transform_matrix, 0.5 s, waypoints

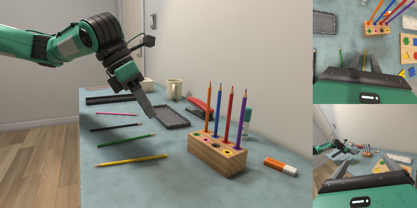R 507 -474 1104, 73 65 -22, 65 -76 -7, 110. L 694 -72 893, 45 -25 -86, -16 -97 20, 33. Camera 552 -484 1050, 34 89 -30, 93 -36 0
right matrix: 0.210 0.652 0.729 0.507 0.090 -0.755 0.649 -0.474 0.974 -0.071 -0.217 1.104; gripper: 0.110
left matrix: 0.880 -0.162 0.447 0.694 -0.051 -0.967 -0.250 -0.072 0.473 0.198 -0.859 0.893; gripper: 0.033

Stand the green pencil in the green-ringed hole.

right matrix: 0.210 0.652 0.729 0.507 0.091 -0.755 0.649 -0.474 0.973 -0.070 -0.218 1.104
left matrix: 0.990 0.063 -0.126 0.685 0.056 -0.997 -0.059 -0.009 -0.130 0.051 -0.990 0.874; gripper: 0.038
